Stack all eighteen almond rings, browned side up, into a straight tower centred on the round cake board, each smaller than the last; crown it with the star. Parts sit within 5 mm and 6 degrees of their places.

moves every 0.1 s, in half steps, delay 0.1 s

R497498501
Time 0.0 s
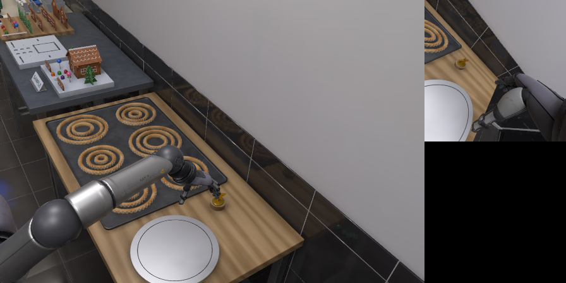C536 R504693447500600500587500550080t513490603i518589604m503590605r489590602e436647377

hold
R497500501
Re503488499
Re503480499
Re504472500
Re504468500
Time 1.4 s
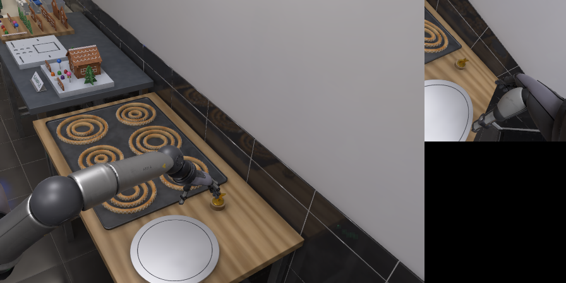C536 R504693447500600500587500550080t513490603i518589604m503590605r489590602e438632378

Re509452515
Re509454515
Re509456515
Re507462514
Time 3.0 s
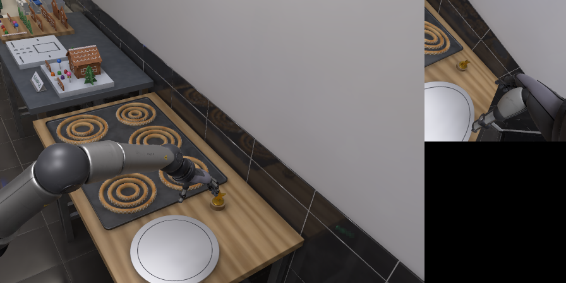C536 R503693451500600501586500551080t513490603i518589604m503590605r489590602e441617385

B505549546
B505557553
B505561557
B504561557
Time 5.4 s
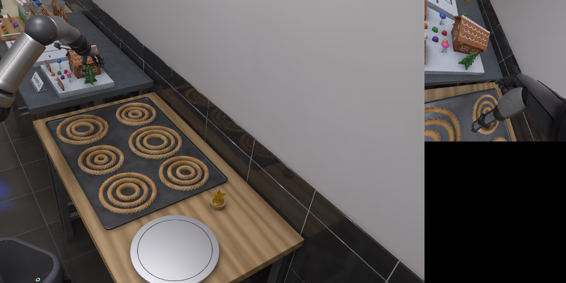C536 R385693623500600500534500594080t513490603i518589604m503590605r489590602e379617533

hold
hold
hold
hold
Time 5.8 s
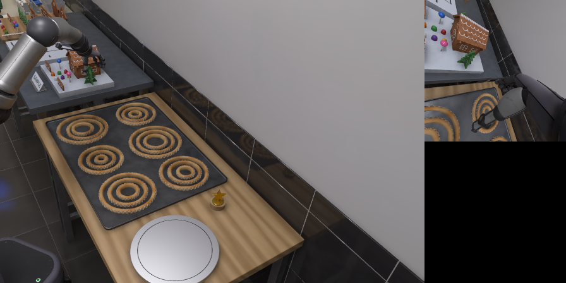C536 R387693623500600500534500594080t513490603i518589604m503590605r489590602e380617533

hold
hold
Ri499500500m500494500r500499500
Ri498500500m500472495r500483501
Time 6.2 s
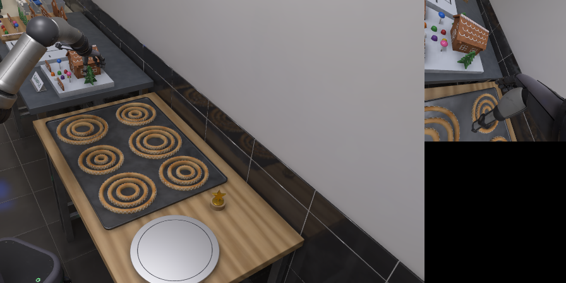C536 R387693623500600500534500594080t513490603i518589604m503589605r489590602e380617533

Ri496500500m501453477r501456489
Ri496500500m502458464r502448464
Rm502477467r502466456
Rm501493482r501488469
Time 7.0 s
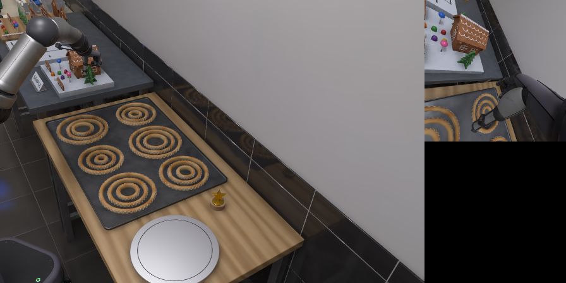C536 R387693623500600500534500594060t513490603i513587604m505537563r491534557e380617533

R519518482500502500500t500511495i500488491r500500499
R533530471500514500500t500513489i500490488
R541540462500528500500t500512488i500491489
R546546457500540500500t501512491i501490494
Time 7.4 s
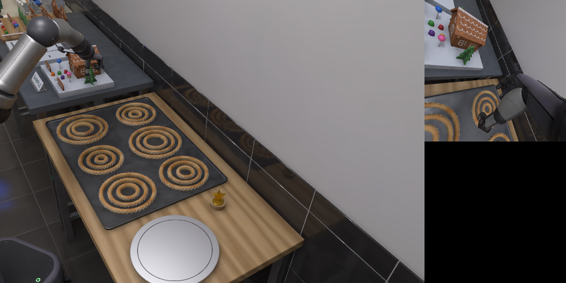C536 R390696620500600500538500593037t513505597i513572596m505537562r491534556e380617532

R548548456500546500500t501511495i501490497
R550548457501550498500t501509498i501495499
R553548456501552498500t500504499i500495500
R551548455501552498500t500501500i500496500e438504549
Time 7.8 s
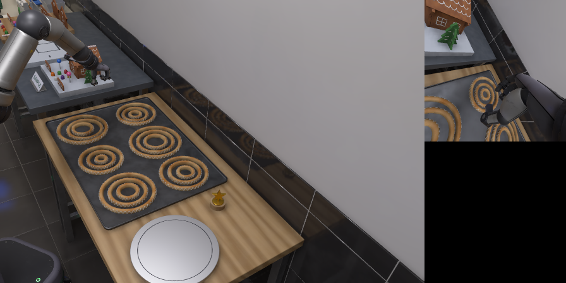C536 R398705613499600500560500580019t514517590i514561591m505537562r491534556e372614536

R551548455500552500500e450514548
R551548455500550500500t500501500e458522549
R551548455498552499500t500501500i500498500e464528550
R550548457499550497500t500506498i501493497m500500498r500500498e474532548
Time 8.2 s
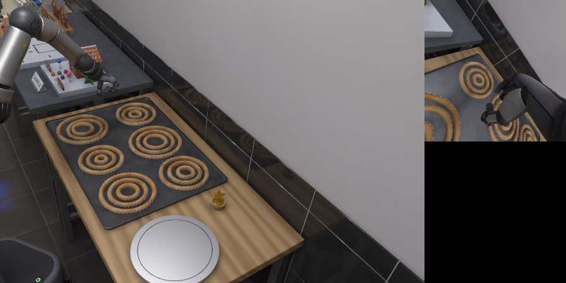C536 R407713606499600500580501560016t514518590i514558591m505537562r491534556e363616544

R550548457499552497500t500502500i500498500m500499500r500500499e485536544
R551550455501550498500i499502501m500500501e495538540
R551550455500552500500i499504502r500500501e503540537
R551550455500550500500e512542532
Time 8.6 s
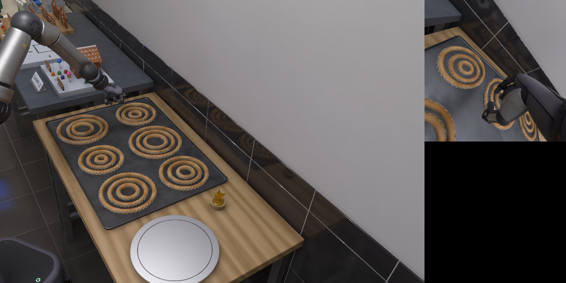C536 R415721599500600500593500536013t514521590i514556591m505536562r491534555e360621551

R551550455500552500500i500501500e521544527
R548552456500550500500e526548525
R547554460501550498500e531550523
R541560463499550497500e531556523
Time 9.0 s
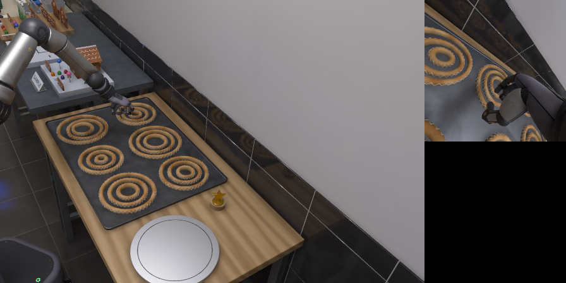C536 R423729592499600500600501508014t514521590i514558592m505537563r491534555e363628555

R534564467499548497500e531560523
R524560476498534499500e524556520
R514550484
R506532492500508500500
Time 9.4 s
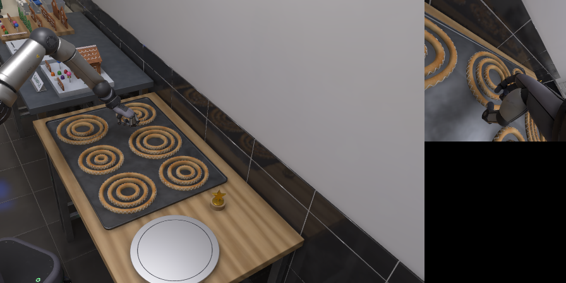C536 R429739587500600500599500485014t514521590i514558592m505537563r491534555e368637559

hold
hold
hold
hold
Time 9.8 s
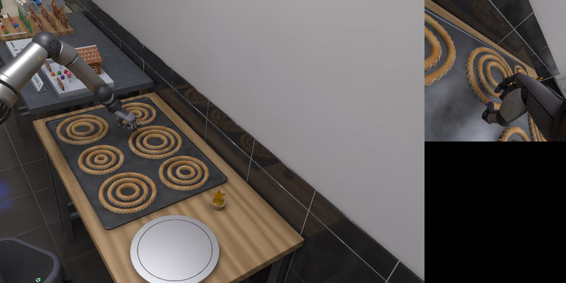C536 R430742587500600500598500483014t514521590i514558592m505537563r491534555e369640560

hold
hold
R496496500
R496494500
hold
R496496498
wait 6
R502524501
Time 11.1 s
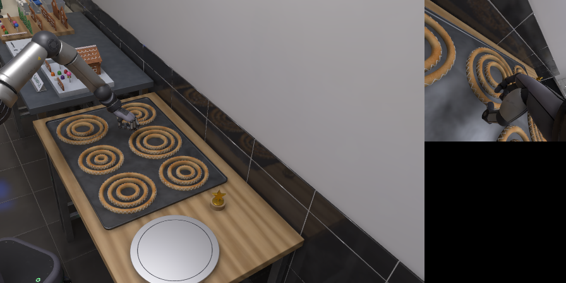C536 R430742587500600500598500483014t514521590i514558592m505537563r491534555e369640560

R504548502500498500500
R504554502
R504544500
R516524498
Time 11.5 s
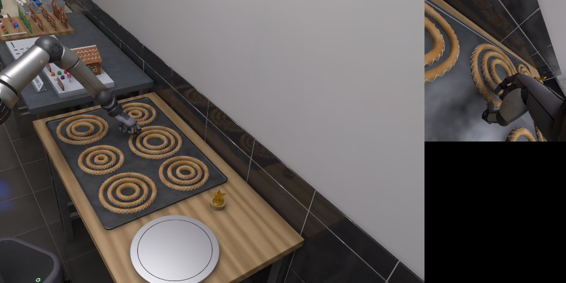C536 R430748587500600500599500483014t514521590i514558592m505537563r491534555e369645562

R527510493501500498500
R527498493
R516494494
R493492501
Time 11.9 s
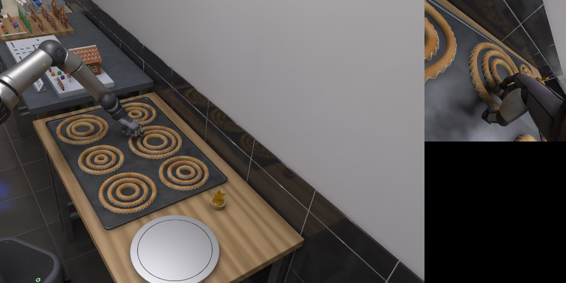C536 R434750586500600500599500483014t514521590i514558592m505537563r491534555e372648562

R474496504
R472510505
R481522503
R491524500
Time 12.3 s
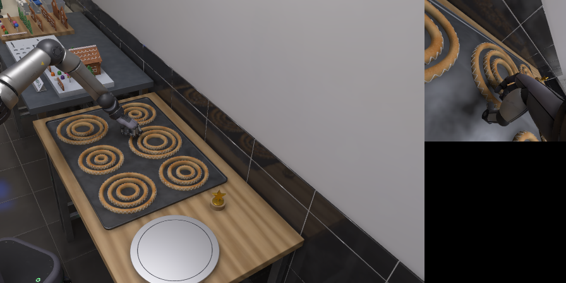C536 R431751587500600500599500483014t514521590i514558592m505537563r491534555e370648563

hold
hold
hold
hold
R498500499
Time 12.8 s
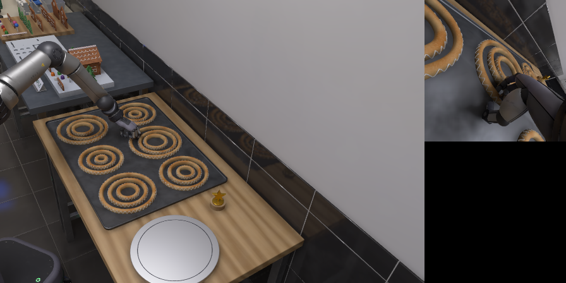C536 R431753587500600500599500483014t514521590i514558591m505537563r491534555e369651564

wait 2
Rt501505500i501495500
hold
Ri499500500
Rt500502500i499502500
hold
R498500499t500502500
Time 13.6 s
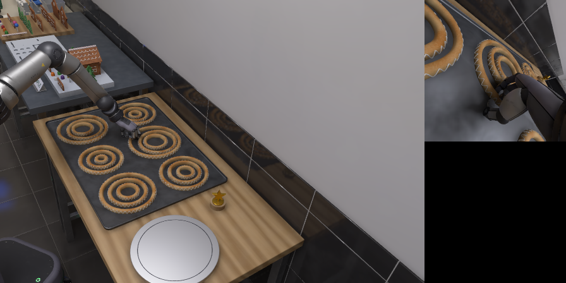C536 R431754587500600500599500484008t515526590i514556591m505537563r491534555e369651564

Rt500502500
Rt500502500
Rt500502500
hold
Rt500499500
Rt501502498i501496499m500500499r500500499
Rt501507495i502491496m500500497r500500497
Rt501512493i502487494
R498492499t501511495m500500497
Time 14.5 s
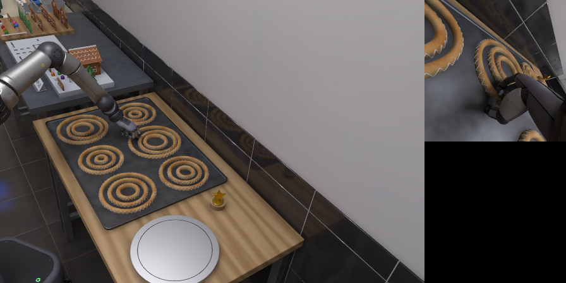C536 R431754587500600500599500484003t515529589i515554590m505537561r491534554e369651564

R498480499m500500497r500500498
R498460499t501512495i502488495r500500498
R498436499t501512494i502487494m500500497r500500498e505446480
R496410498i503487493r500500498
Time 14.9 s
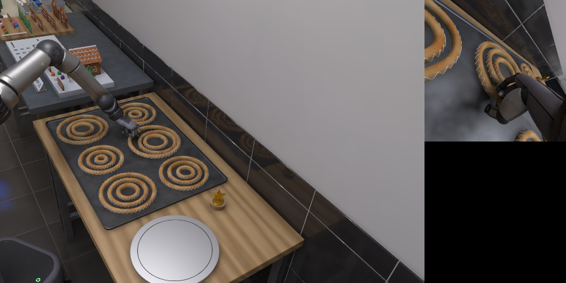C536 R431751587500600500599500484003t515530589i515554591m505537557r491534551e369649563

R496384498
R500370489500502500500i503485491m500500498r500501498
R503370473
R515390443500504500500
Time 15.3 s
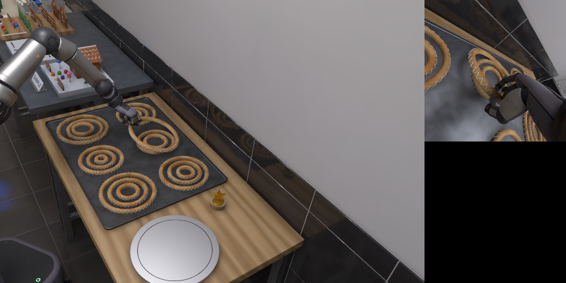C536 R431733587500600500599500483002t515531588i518554593m505537555r491534549e369636558

R526424409500504500500t502511496m500501498r500501498e505430441
R534456381500506500500e510448449
R538478368500506500500e511462457
R538486361e511472466
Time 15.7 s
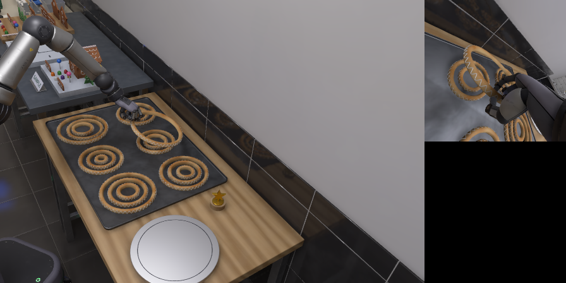C536 R436721573500600500598500481002t515531589i518554593m505538553r491536547e370623548

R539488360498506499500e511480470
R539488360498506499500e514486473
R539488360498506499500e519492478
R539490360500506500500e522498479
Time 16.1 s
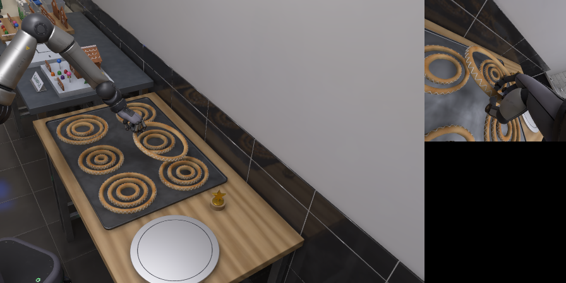C536 R442720551500600500598500478002t515531589i518554593m505538552r491536547e372619543

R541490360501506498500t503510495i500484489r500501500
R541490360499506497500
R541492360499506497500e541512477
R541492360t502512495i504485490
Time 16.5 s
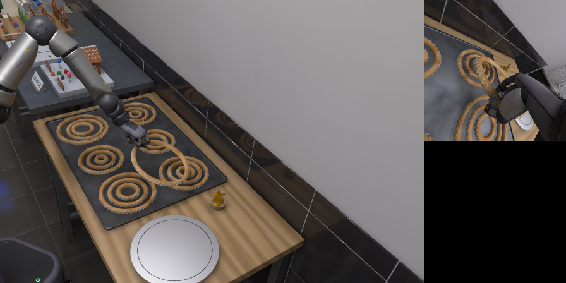C536 R449719528500600500597500475003t517530590i514554592m505538552r491536547e376619539

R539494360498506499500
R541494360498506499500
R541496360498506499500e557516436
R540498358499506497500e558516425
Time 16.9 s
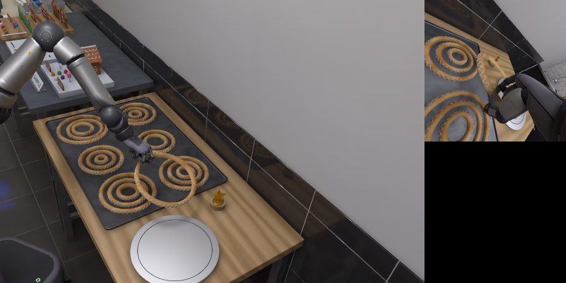C536 R456718506500600500596500472003t517530590i515553592m505538552r491537547e384620531

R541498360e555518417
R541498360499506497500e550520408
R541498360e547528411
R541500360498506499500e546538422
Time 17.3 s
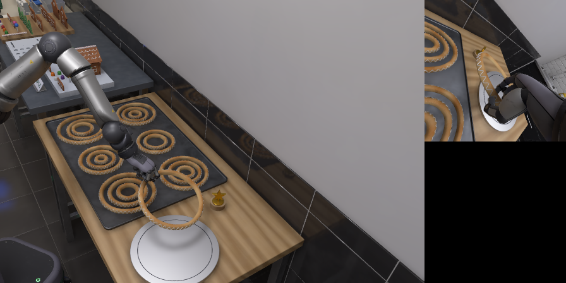C536 R463718484500600501595500470003t517530590i515553592m505538552r491537547e393622518

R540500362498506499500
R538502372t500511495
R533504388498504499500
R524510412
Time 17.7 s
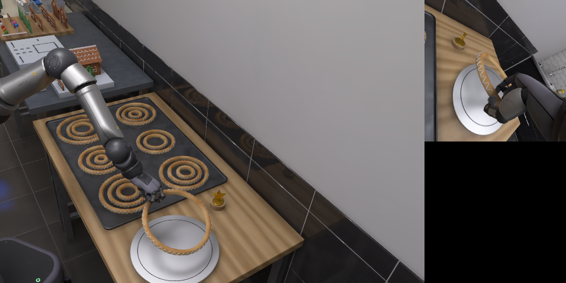C536 R470719462500600500594500467003t517530590i515553592m505538552r491537547e400629507

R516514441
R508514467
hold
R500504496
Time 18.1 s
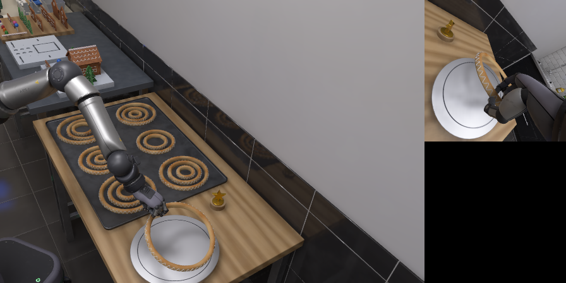C536 R473721453500600500594500466003t516530590i515553592m505538552r491537547e404636501

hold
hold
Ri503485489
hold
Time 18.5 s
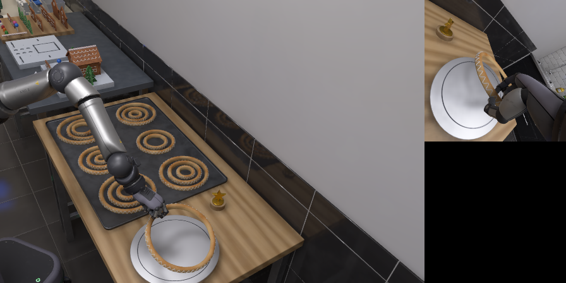C536 R473722452500600500594500466003t516530590i515553592m505538552r491537547e405636500

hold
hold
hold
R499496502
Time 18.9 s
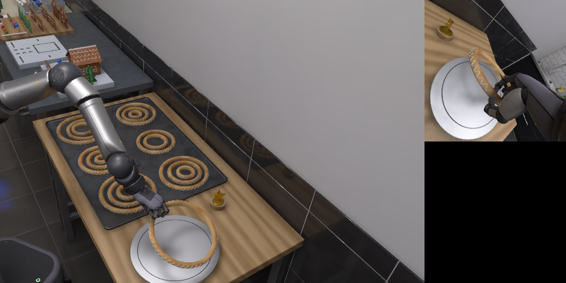C536 R473722452500600500594500466003t516530590i518553593m505538552r491537547e405636500

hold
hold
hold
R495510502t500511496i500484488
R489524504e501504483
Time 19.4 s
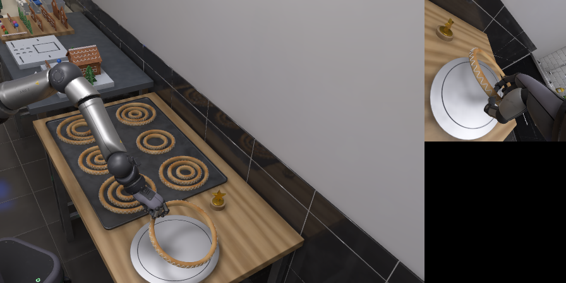C536 R473722452500600500594500466003t516530590i518553593m505538552r491537547e405636500

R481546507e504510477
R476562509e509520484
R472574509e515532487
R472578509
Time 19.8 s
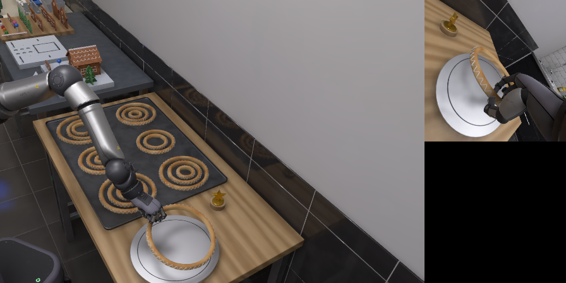C536 R471729453500600500594500466003t516529591i518553592m505538552r491537547e405637498

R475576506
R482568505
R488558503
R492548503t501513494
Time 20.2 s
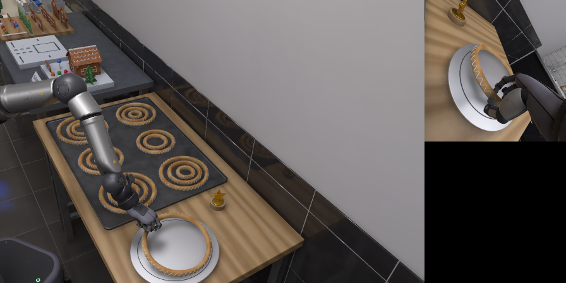C536 R467741454500600500594500466004t516529592i518552591m505538552r491537547e408643497

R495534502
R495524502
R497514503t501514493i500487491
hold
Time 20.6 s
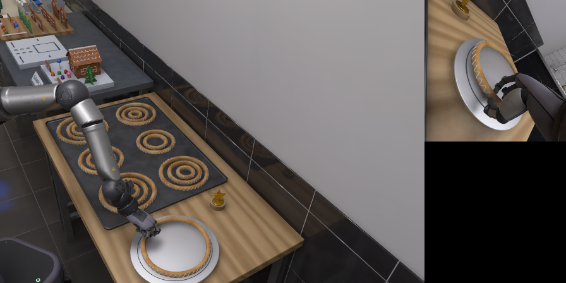C536 R467747454500600500594500466004t516528592i518551591m505538552r491537547e409648496

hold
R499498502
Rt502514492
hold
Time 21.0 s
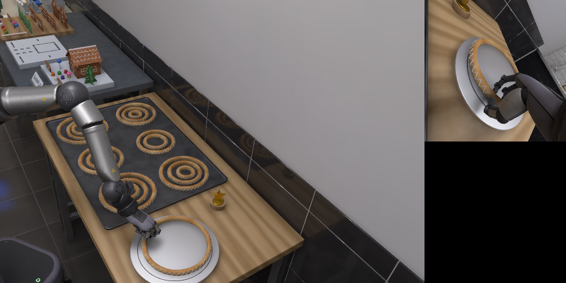C536 R466748454500600500594500466004t516528592i519551591m505538552r491537547e409649496

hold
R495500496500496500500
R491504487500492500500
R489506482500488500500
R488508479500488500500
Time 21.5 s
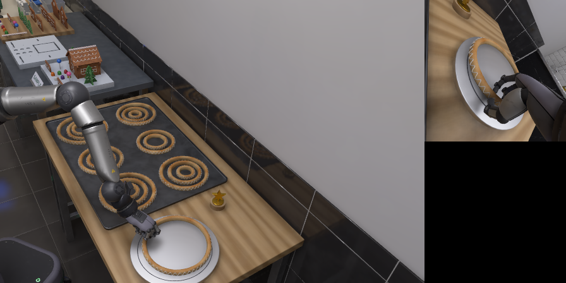C536 R466748454500600500595500467004t516528592i519551591m505538552r491537547e409649495

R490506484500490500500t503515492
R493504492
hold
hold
